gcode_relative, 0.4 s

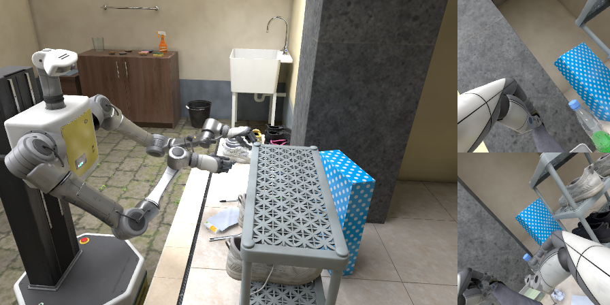R 675 184 301, 67 69 -26, 72 -70 0, 12, tips 15 31 134, 17 70 136, 7 47 81, -10 44 72. L 785 317 302, 68 -10 -72, -72 10 -69, 0, tips 17 -41 135, 18 -55 135, 7 -48 68, -11 -46 60. Camera 750 -1084 972, -6 89 -45, 100 7 2

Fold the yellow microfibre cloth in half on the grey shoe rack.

T1 G91 G1 X0.0 Y0.2 Z-0.2 A0.0 B0.0 C0.0 S11.3
T2 G91 G1 X-4.7 Y-5.5 Z55.6 A-0.8 B-4.6 C6.8 S0.0
